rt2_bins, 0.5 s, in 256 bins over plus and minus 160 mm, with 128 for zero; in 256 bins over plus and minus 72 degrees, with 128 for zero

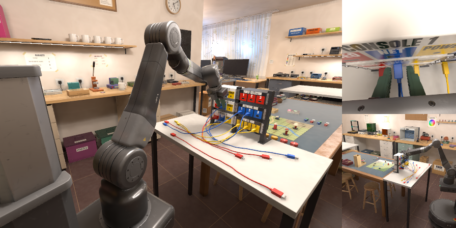R 737 -72 153, 47 -16 -87, -32 -95 0, 26. Base. Camera -196 -368 399, 78 55 -30, 58 -82 0

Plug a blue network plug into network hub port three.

0 83 74 162 128 128 98 195 128 128 128
